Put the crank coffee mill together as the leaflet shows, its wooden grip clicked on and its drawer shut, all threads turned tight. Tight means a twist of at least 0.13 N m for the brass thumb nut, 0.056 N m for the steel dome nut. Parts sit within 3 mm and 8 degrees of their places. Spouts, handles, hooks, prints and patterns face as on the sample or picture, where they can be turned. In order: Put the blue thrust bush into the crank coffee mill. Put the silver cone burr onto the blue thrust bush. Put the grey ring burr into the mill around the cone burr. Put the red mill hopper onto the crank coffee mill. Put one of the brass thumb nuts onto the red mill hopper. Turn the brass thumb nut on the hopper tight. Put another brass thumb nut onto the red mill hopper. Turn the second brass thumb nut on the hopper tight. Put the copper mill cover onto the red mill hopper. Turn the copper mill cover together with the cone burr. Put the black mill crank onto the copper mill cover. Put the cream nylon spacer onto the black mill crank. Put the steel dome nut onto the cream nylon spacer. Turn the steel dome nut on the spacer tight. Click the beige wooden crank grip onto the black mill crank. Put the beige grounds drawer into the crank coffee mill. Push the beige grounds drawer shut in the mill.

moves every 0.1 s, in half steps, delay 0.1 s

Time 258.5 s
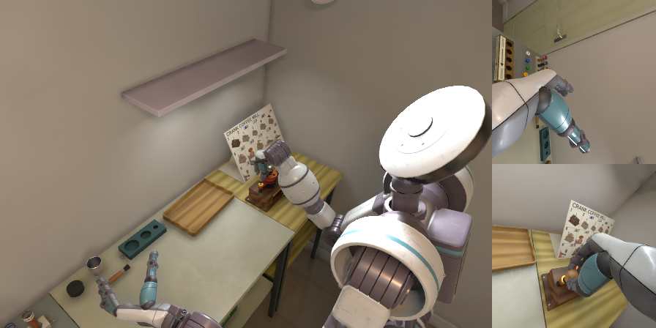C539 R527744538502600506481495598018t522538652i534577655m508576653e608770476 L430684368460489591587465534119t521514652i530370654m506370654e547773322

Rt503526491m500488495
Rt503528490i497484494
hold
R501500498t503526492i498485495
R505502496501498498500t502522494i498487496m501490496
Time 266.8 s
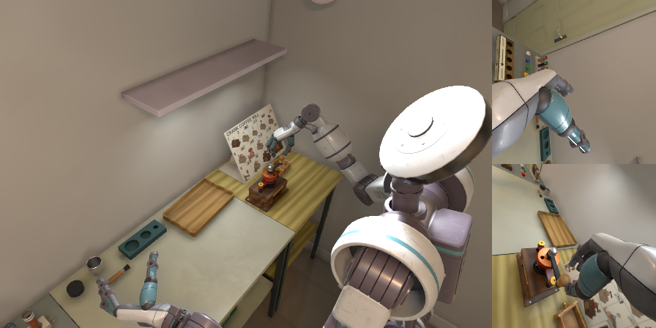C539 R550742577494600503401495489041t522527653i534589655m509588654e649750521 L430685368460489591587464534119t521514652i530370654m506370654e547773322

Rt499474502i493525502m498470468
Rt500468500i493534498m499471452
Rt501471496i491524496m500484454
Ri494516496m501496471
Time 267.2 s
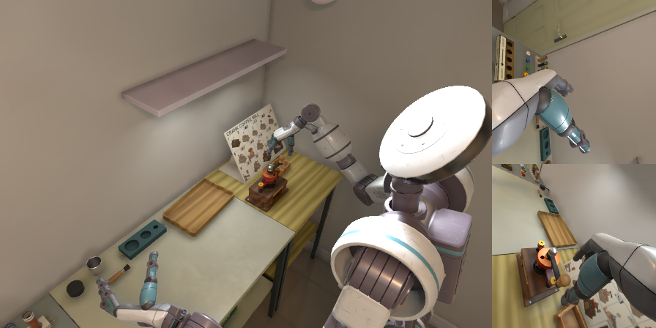C539 R550742577494600503401495489074t521495654i526623655m507556607e649750521 L430685368460489591587464534119t521514652i530370654m506370654e547773322

Rm501499487
Rt500496499m501499495
hold
hold
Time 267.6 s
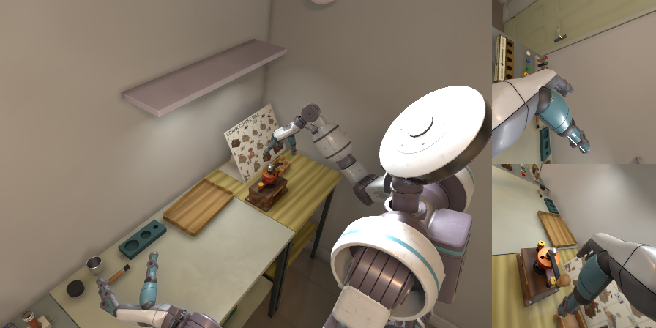C539 R550742577495600503401495489086t522486651i522630653m509555593e649750521 L430685368460489591587464534119t521514652i530370654m506370654e547773322

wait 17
R498502496501502498500
R495504494504506498500
R486508488505512496500
R482510484505516496500
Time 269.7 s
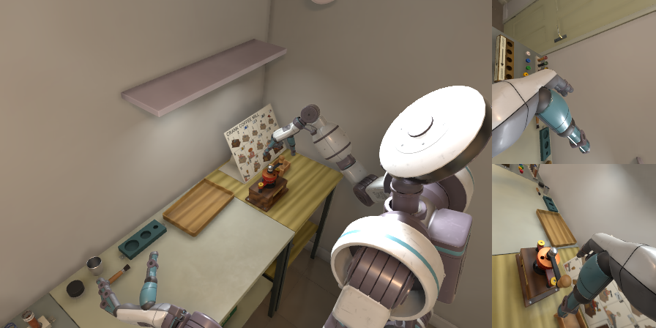C539 R549743576496600505400497493086t521486651i522630653m509555593e649751521 L430685368460489591587464534119t521514652i530370654m506370654e547773322

R478514479506518495500
R476514478508518496500
R474514484506516495500
R474512489505512496500
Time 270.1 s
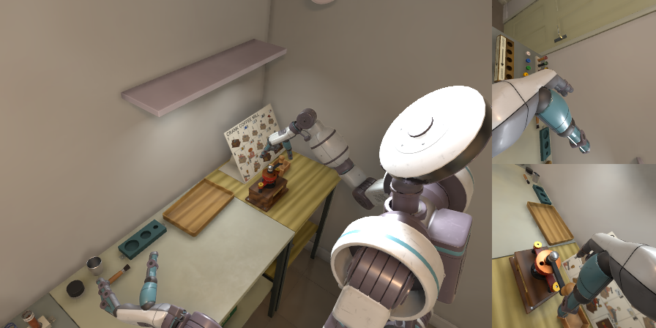C539 R545746573500600509400500504086t522486651i522630653m509555593e648753518 L430685368460489591587464534119t521514652i530370654m506370654e547773322

R475508497
R482504502
R487500505
R491500506
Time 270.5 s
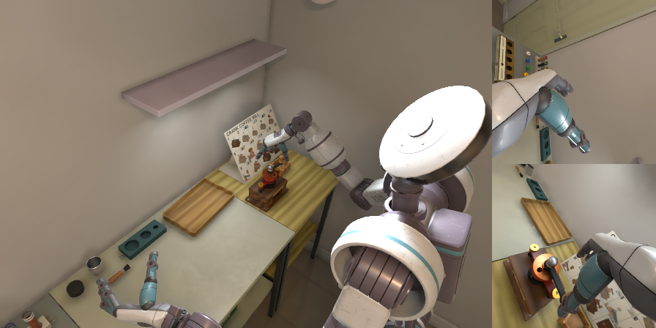C539 R541747573502599511400501508086t522486651i522630653m509555593e645753518 L430685368460489591587464534119t521514652i530370654m506370654e547773322

R495500504500502500500
hold
R500500500500500500500
hold
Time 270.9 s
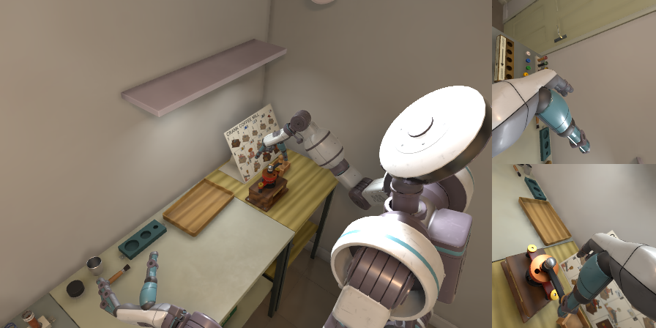C539 R540747573502599511400501509086t522486651i522630653m509555593e644753518 L430685368460489591587464534119t521514652i530370654m506370654e547773322

R500500500
hold
hold
hold
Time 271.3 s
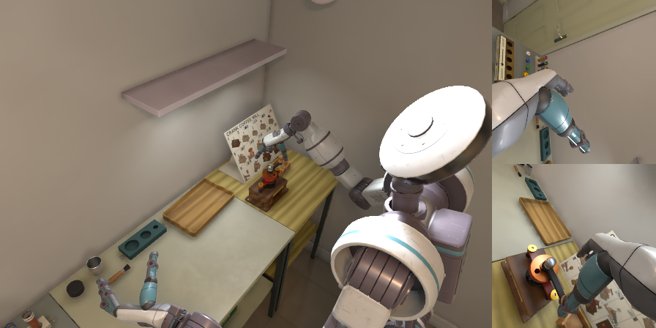C539 R540747573502599511400501509086t522486651i522630653m509555593e644753518 L430685368460489591587464534119t521514652i530370654m506370654e547773322

hold
hold
hold
hold
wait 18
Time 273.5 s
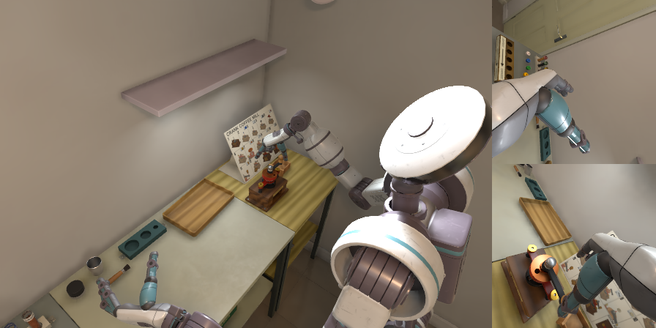C539 R540747573502599511400501509086t522486651i522630653m509555593e644753518 L430685368460489591587464534119t521514652i530370654m506370654e547773322

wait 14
R509498501
R521496505
R532494520e516498502
R536494535502502501500
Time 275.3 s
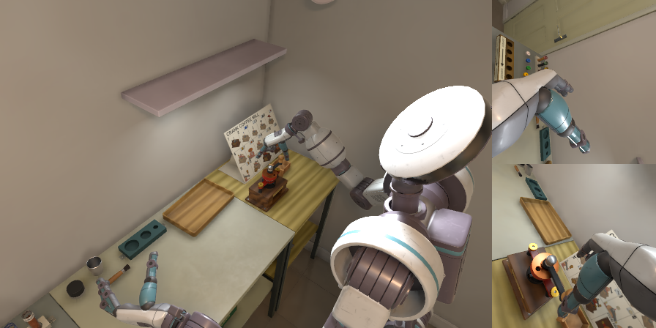C539 R544746575502599511400501509086t522486651i522630653m509555593e647753518 L430685368460489591587464534119t521514652i530370654m506370654e547773322

R529500535507510500500
R520512531513518499500
R515530535517524497500
R516544546520530497500
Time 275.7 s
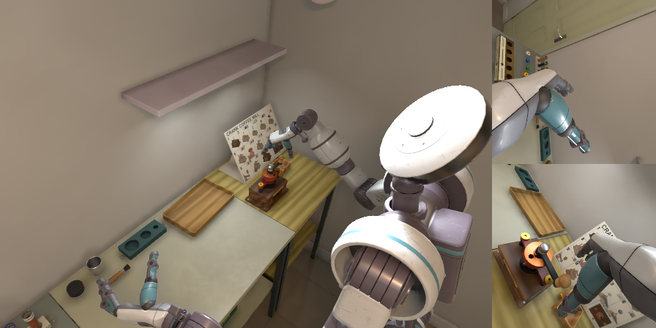C539 R549748583504598518402500520086t522486651i522630653m509555593e651754517 L430685368460489591587464534119t521514652i530370654m506370654e547773322

R520558558521534495500
R523568565521534495500
R522576569519534494500
R520582565517534493500
